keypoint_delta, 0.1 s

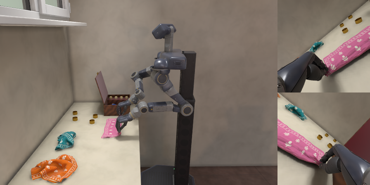R -153 693 1634, -26 97 0, -97 -26 -2, 0, tips 15 37 125, 22 49 125, 8 51 126, -13 47 122, -28 49 109. L -133 690 1359, -26 97 -1, 97 26 2, 0, tips 13 -47 122, 22 -48 125, 3 -46 125, -12 -47 122, -28 -49 109. Base. Camera 1542, 0 29 96, 100 0 0

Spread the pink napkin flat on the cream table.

R506508500500499500500499500t506543475i496477488m497486492r500500500l500501500 L506508501501501500501501500t507469480i497521490m503510494l500500500 B500500500
